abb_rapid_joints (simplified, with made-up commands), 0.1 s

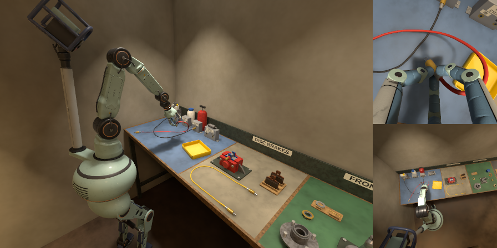R joints 22 8 127 7 12 93, 426 -179 1002, 39 -18 -90, -50 -86 -5, 6, tips 0 -11 143, 11 4 144, -10 4 144. Torso joints 281. Base. Camera -609 -787 1534, 82 41 -41, 45 -89 0
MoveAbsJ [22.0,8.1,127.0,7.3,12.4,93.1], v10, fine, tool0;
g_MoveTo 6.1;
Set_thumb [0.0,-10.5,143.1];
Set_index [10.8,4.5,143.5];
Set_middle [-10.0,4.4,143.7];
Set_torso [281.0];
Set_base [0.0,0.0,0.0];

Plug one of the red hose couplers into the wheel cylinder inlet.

MoveAbsJ [23.1,9.8,127.6,6.6,6.1,100.6], v150, fine, tool0;
g_MoveTo 0.0;
Set_thumb [0.0,-5.0,140.6];
Set_index [-7.5,-1.3,132.0];
Set_middle [8.0,-0.7,132.6];
